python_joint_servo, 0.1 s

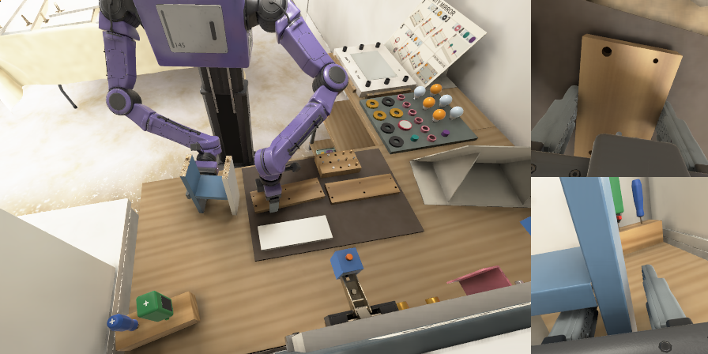R joints 41 11 87 79 -79 94 80, 553 26 84, 100 -1 -1, -1 -100 0, 47. L joints 48 47 115 88 33 99 114, 522 264 29, 0 0 -100, -95 -30 0, 79. Torso joints 835. Base. Camera 953 288 799, -56 -5 -83, -6 100 -2
right.servo_j([0.716, 0.189, 1.516, 1.383, -1.373, 1.646, 1.397])
right.gripper.move(0.047)
left.servo_j([0.844, 0.822, 2.013, 1.539, 0.572, 1.721, 1.987])
left.gripper.move(0.079)
torso.move(0.835)
base.move(0.000, 0.000, 0.000)

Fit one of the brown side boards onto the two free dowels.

right.servo_j([0.716, 0.192, 1.514, 1.389, -1.383, 1.654, 1.395])
right.gripper.move(0.056)
left.servo_j([0.912, 0.881, 2.009, 1.641, 0.583, 1.808, 1.968])
left.gripper.move(0.069)
